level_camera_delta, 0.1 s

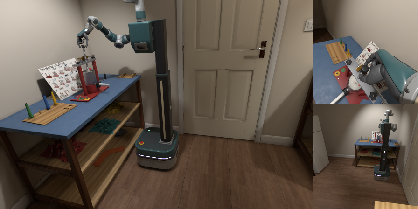R -612 182 1577, 4 95 -31, -97 -3 -24, 19, tips 15 23 125, 16 71 126, 6 43 74, -10 40 66, -22 39 60. Base. Camera 1349, -3 43 90, 100 7 0

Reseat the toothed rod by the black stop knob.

R500500500500500500493t500505500i500494500m500500499r500500500l500501500 B500500500
